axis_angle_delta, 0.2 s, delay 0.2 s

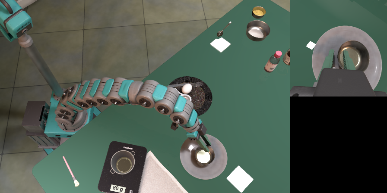R 771 -255 790, 52 -33 -79, -34 -93 16, 22. Camera 570 -624 1945, -6 46 -89, 100 5 -4

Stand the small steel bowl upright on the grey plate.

position: -0.1 0.1 0.2
